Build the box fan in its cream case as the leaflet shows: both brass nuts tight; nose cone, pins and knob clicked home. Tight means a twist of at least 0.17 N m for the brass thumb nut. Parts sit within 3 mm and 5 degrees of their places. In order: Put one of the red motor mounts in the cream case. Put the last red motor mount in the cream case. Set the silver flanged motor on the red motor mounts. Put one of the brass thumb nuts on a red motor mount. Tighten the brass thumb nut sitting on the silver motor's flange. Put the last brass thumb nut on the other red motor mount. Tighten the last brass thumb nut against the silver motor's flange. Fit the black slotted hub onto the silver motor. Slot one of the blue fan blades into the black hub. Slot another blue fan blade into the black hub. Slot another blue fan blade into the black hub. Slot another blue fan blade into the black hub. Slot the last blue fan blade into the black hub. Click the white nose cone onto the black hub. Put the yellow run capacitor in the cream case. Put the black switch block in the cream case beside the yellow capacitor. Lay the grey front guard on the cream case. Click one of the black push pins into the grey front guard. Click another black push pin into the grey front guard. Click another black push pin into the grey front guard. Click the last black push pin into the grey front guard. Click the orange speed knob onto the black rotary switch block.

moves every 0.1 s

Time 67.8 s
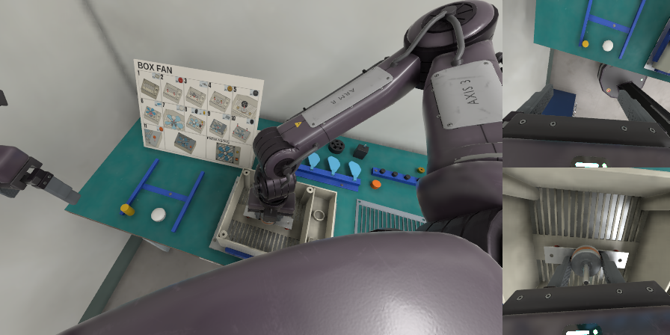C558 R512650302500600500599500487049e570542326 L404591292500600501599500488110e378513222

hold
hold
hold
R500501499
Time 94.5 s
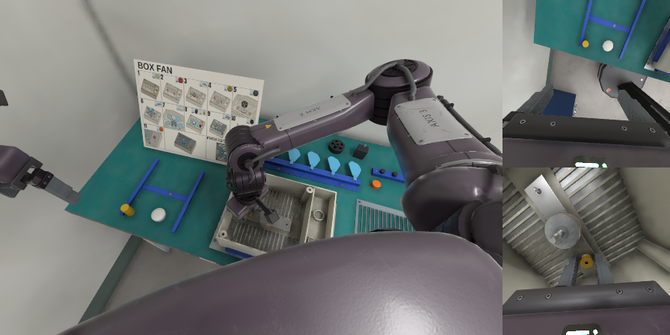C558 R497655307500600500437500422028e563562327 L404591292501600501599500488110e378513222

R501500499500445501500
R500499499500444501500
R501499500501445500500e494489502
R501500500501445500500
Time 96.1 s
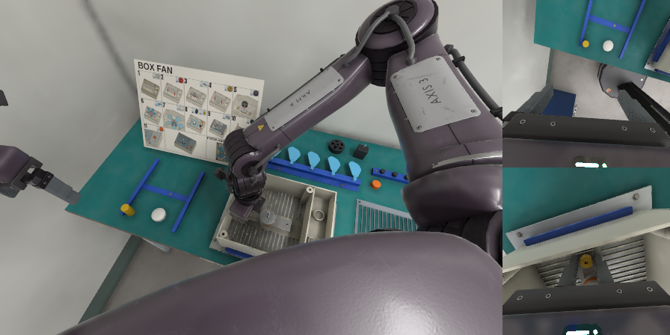C558 R497655307500600500549500587028e553541329 L404591292501600501599500488110e379513222

R501500499500444500500e500503500
R500500499500444500500
R501499499500445500500e501503500
R501499500500445501500
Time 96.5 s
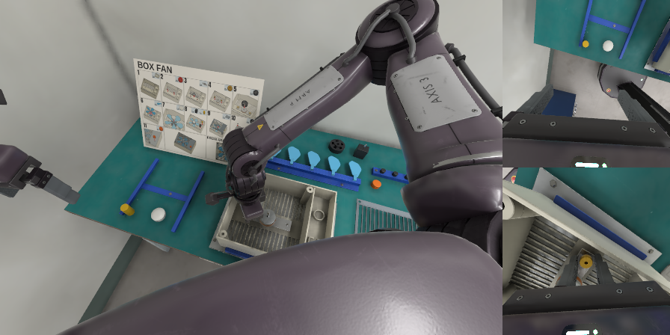C558 R497655307500600500456500590028e553541328 L404590292501600501599500488110e379513222

R502500499500444500500e504502501
R501499500500444500500
R501500500500445500500
R501500499500447500500
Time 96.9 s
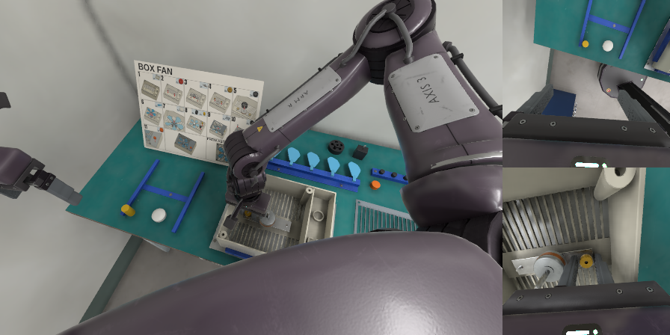C558 R497656307500600500404500526028e551541328 L404592292501600501599500488110e378514222

R501499499500452500472
R501499499500469500500
R501499499500487500500
R502500500500496500500
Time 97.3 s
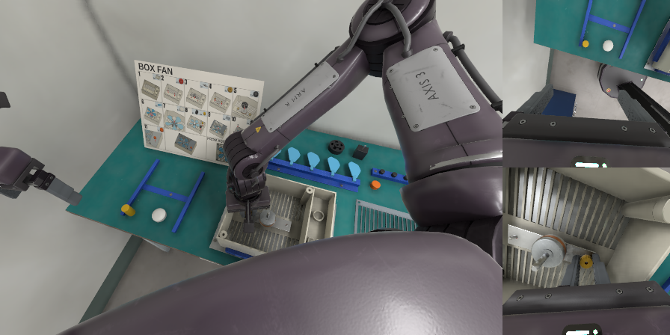C558 R497656307500600500401500487020e549537328 L404592292501600501599500488110e378514222

R501500500
hold
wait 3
R501500500500524500500
R501500500500548500500
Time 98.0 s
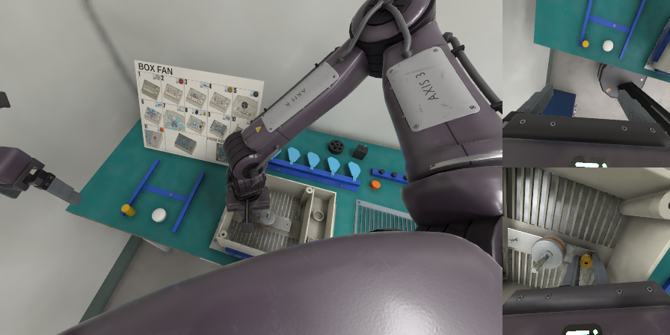C558 R497656307500600500400500502020e550538328 L404592292501600501599499488110e379514222

R501500500500555501500
R501500499500555501500
R501500499500555500500e506512500
R501500499500556500500
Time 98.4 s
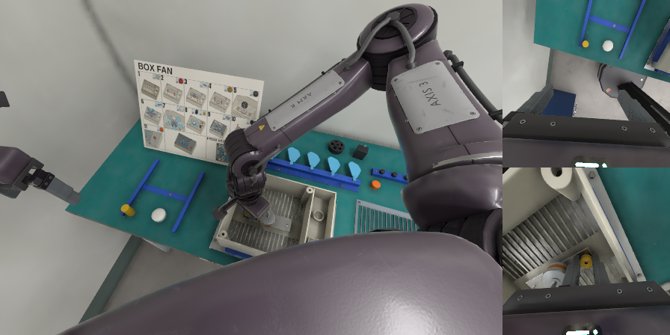C558 R497656307500600500428500569019e554544329 L404591292501600501599500488110e379514222

R501500499500556500500
R501500499500555500500
R501500499500555500500
R501500499500556500500
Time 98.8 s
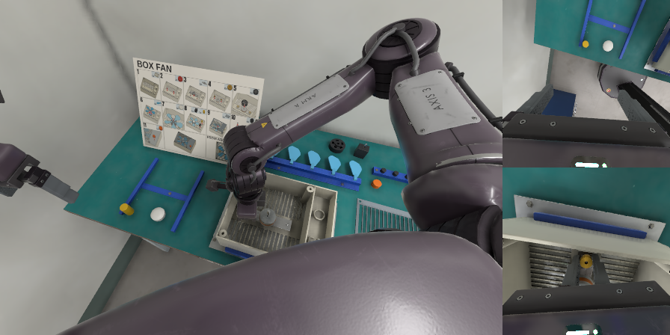C558 R497654307500600500515500599019e558549329 L404589292501600501599500488110e379513222

R501500499500556500500e505512499
R501500499500555500500
R501500499500555500500
R501500499500555500500
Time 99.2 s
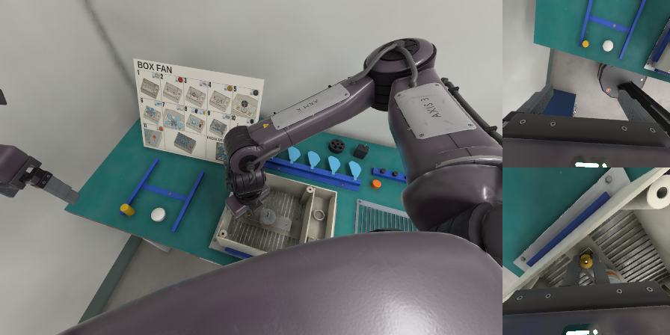C558 R497655307500600500585500553019e561555328 L404590292501600501599500488110e379513222

R501500499500556500500e503510498
R501500499500556500500
R501500499500555500500e501505499
R501500499500555500500e499497501
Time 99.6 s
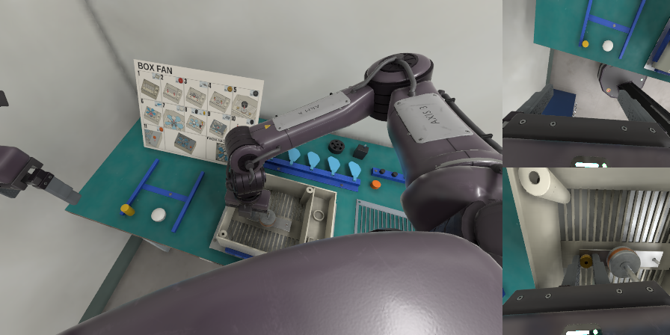C558 R497655307500600500596500471019e562559327 L404591292501600501599500488110e378513222

R501500499500555500500
R501500499500555500500e500501500
R501500499500556500500e499497501
R501500499500556500500
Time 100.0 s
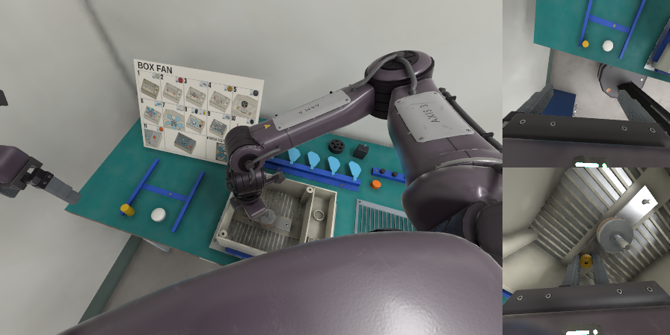C558 R497655307500600500540500409019e562558327 L404591292501600501599500488110e378513222

R501500499500556500500e499500500
R501500499500556500500e499497501
R501500499500555500500
R501500499500555500500
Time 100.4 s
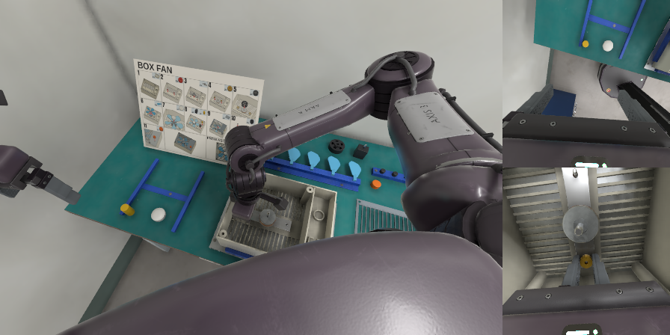C558 R497655307500600500458500409019e563559327 L404591292501600501599500488110e379513222

R501500499500554500500
R501500499500549500510e502508498
R501500499500531500509
R501500499500513500500
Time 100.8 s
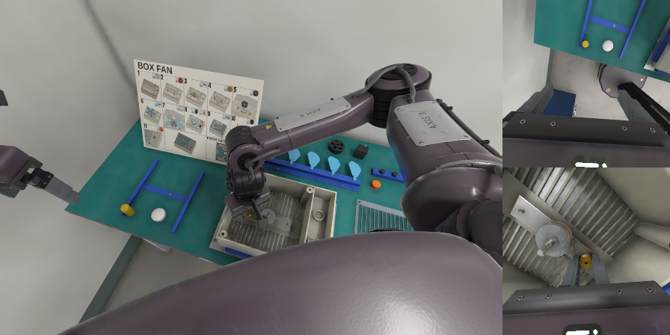C558 R497655307500600500410500456019e564563326 L404591292500600501599500488110e378513222

R501500499500504500500
hold
hold
hold
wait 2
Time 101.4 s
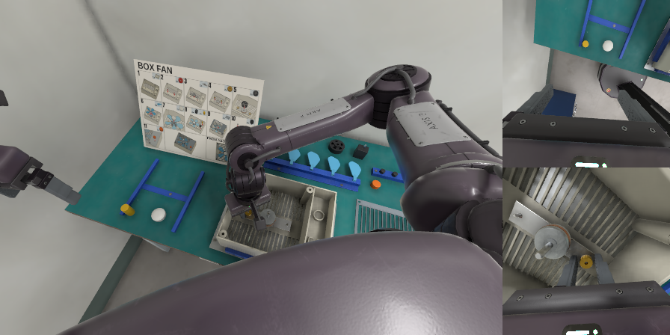C558 R497655307500600500409500459028e564564326 L404591292501600501599500488110e378513222

R501499499500476501500
R501499499500453501500
R501500500501445500500e494488503
R500500500501444500500
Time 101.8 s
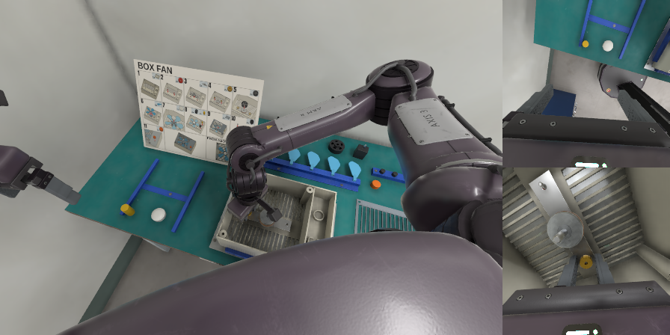C558 R497656307500600500445500416028e563561327 L404591292501600501599500488110e378513222

R500499499500445500500
R501499499500445500500e495489502
R502499500500444500500
R501499500500444500500
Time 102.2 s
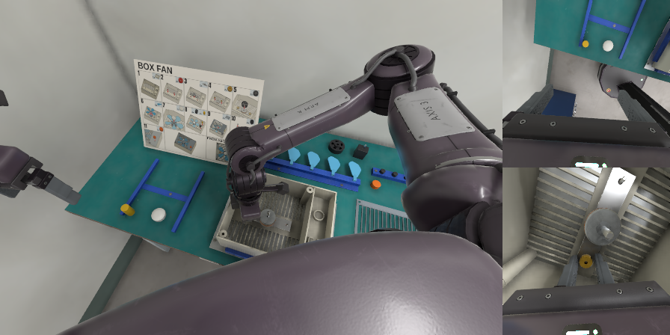C558 R497655307500600500527500404028e561556328 L404591292501600501599500488110e379513222

R501500499500444500500e494489502
R501500499501445500500
R500499499501445501500e493486501 Le501498502
R501499499500445500500
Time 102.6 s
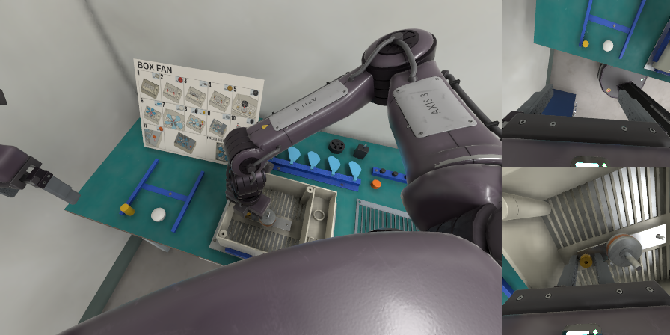C558 R497655307500600500590500457028e558550329 L404590292501600501599500488110e379513222

R501499499500444500500
R501499500500444500500e492488500
R501500500500444500500
R501499499500445500500e492485500
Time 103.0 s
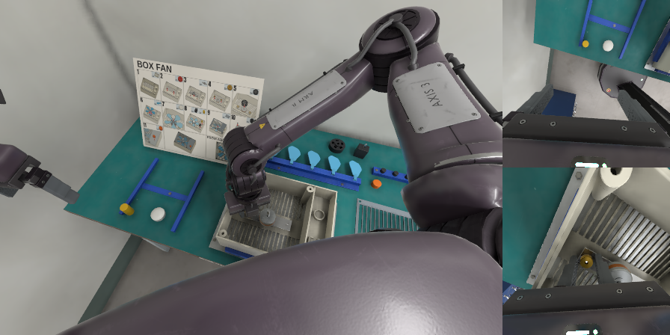C558 R497654307500600500591500541028e555544329 L404590292501600501599500488110e379513222

R501499499500445500500
R501500500500444501500e499496500
R502500499500444500500
R501499499500445500500e500501500
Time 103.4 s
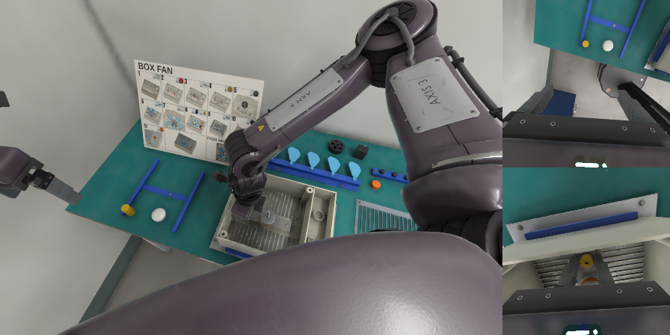C558 R497656307500600500529500596028e552541329 L404591292501600501599499488110e379513222

R500499500500445501500
R501500500500445501500e503503500
R501499499501444500500
R501500499500444500500e499503500
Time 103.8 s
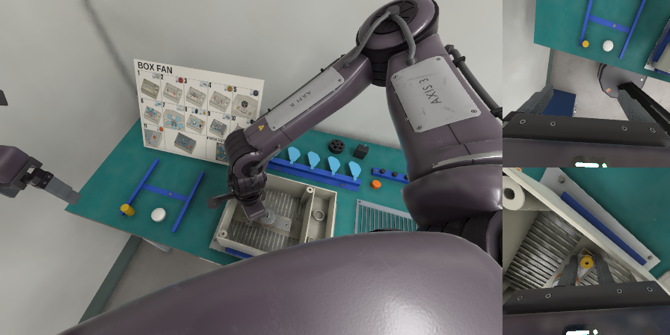C558 R497655307500600500447500585028e552541328 L404591292501600501599500488110e379513222

R501499500500445500500
R502500500500445500500
R501499500500446500500
R501499499500451500472
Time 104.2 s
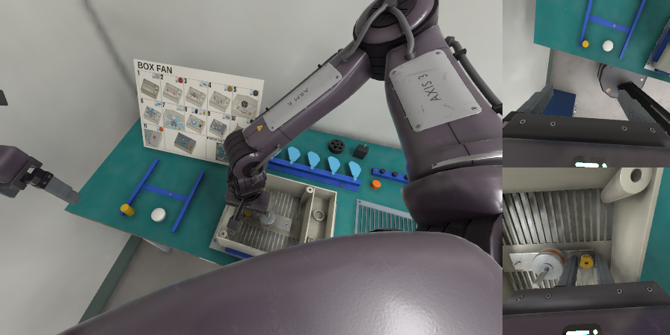C558 R497655307500600500401500517028e550538328 L404591292501600501599500488110e379513222

R501500499500469500500
R501500499500487500500
hold
hold
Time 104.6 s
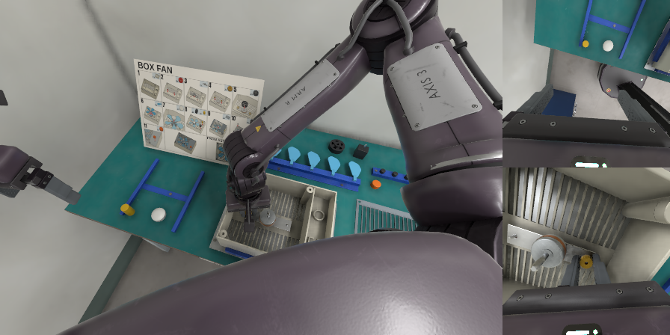C558 R497655307500600500401500487021e549536328 L404591292501600501599500488110e379513222

hold
hold
hold
R501499499500523500500
R501499499500547500500
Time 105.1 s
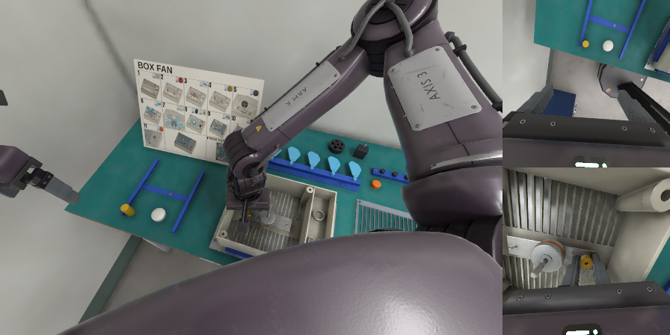C558 R497655307500600500401500512021e550537328 L404591292501600501599499488110e379513222

R501499500500555500500
R501499500500555501500
R501499499500555501500
R501499499500556500500
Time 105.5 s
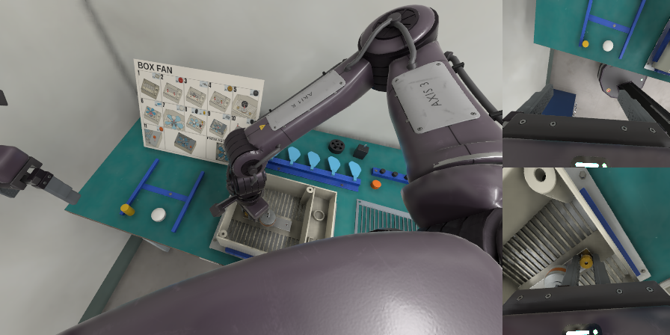C558 R497655307500600500435500576021e555544329 L404591292501600501599500488110e379513222

R501499499500556500500
R501499499500555500500e506511500
R501499499500555500500
R501499499500555500500
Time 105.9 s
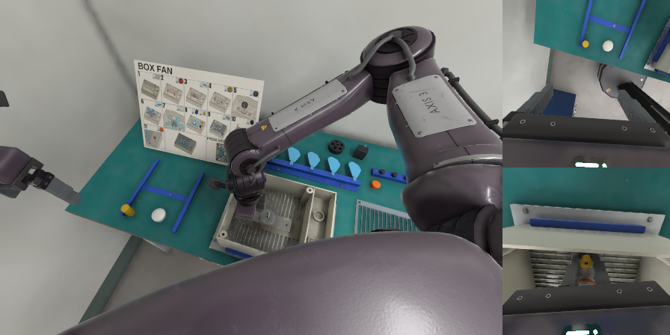C558 R497656307500600500515500599021e558550328 L404591292501600501599500488110e379513222

R501499499500556500500
R501499499500556500500e506512499
R501499499500555500500
R501499499500555500500
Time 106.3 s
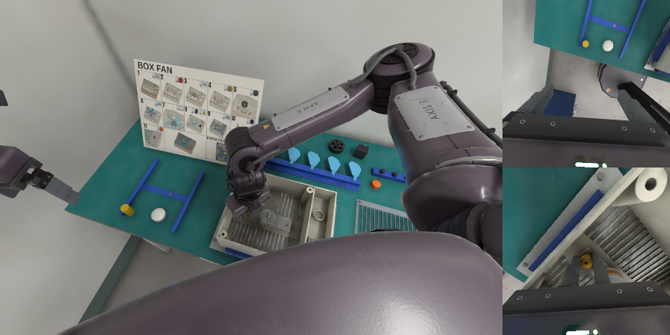C558 R497655307500600500590500544021e561556328 L404591291501600501599500488110e379513222

R501499499500555500500e504508499
R501499499500556500500
R501499499500556500500e502505499
R501499499500555500500e499499500
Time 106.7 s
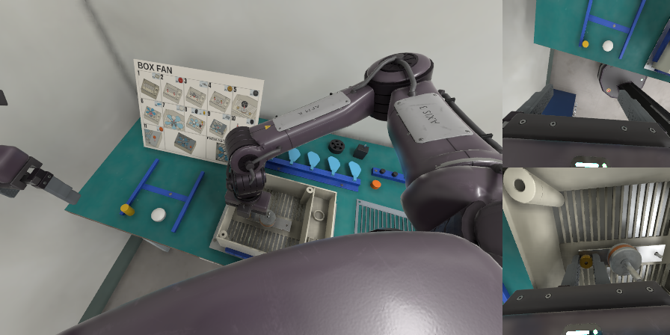C558 R497656307500600500592500461021e562559327 L404591292501600501599500488110e379513222

R501499499500555500500
R500499499500555500500e500499501
R500499499500555500500e497497501
R500499499500556500500
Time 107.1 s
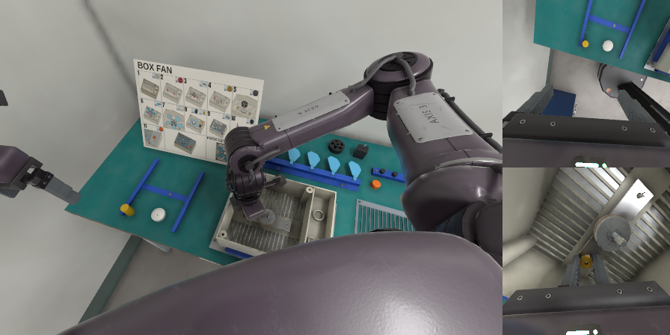C558 R497655307500600500532500405021e562559327 L404591292501600501599500488110e379513222

R501499500500556501500e500497500
R501499500500556501500
R501499500500555500500e502505499
R501499499500555500500
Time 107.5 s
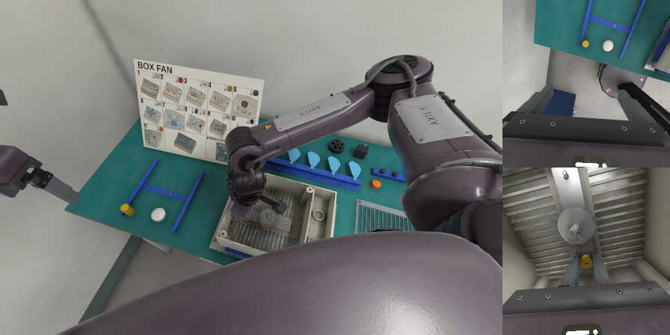C558 R497655307500600500449500414021e563560327 L404591292501600501599500488110e379513222

R501499499500554500500
R501499499500549500510e503509498
R501499499500531500508
R501499499500513500500
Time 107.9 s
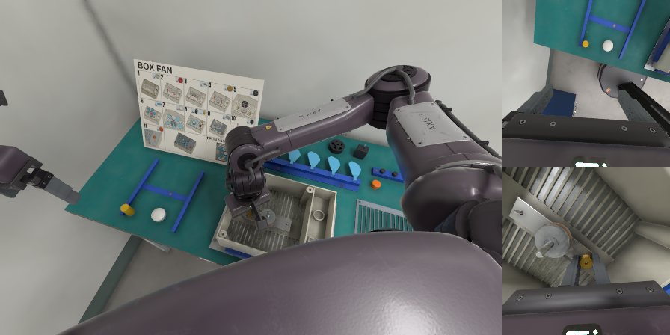C558 R497655307500600500410500457024e564564326 L404591292501600501599500488110e379513222

hold
R501500499
hold
hold
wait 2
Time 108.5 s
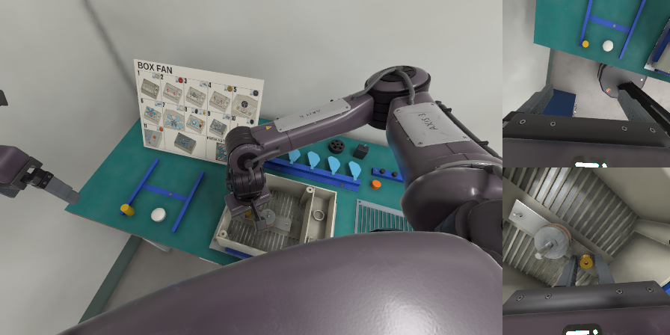C558 R497655307500600500409500458029e564564326 L404591292501600501599500488110e379513222

R501499499500478500500
R501499499500454501500e494484503
R501500500500447500500e492475506
R501499500500446500500
